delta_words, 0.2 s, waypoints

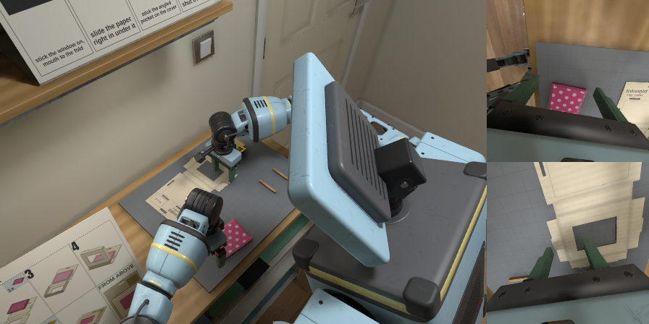R -40 948 758, 0 100 0, -77 0 64, 58. L -71 919 471, 0 100 0, -63 0 78, 104. Base. Camera 990, 2 76 65, 100 -3 0

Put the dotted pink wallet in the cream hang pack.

R right 0 L right 6 away 7 B500500500
